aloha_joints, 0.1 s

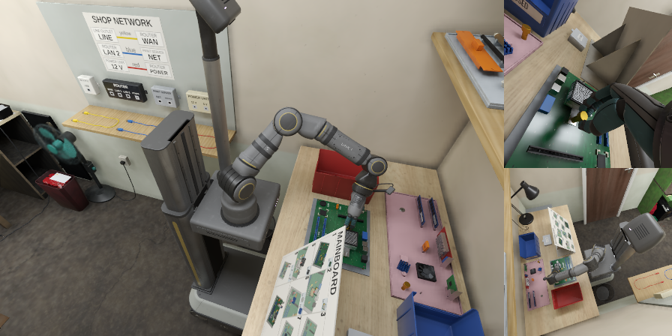R joints -57 43 -52 91 1 78 117, 458 44 71, 0 0 -100, -33 -94 0, 12, tips 7 27 104, 21 51 106, 5 52 105. Torso joints 534. Base. Camera 313 -545 839, -25 68 -69, 95 32 -3
[-0.994, 0.756, -0.909, 1.591, 0.014, 1.358, 2.045, 0.15, 0.007, 0.027, 0.104, 0.021, 0.051, 0.106, 0.005, 0.052, 0.105, 0.534, 0.000, 0.000, 0.000]

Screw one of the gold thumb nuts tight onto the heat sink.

[-1.159, 0.558, -0.940, 1.873, -0.244, 0.981, 1.789, 0.20, 0.007, 0.025, 0.104, 0.021, 0.054, 0.105, 0.005, 0.054, 0.105, 0.534, 0.000, 0.000, 0.000]
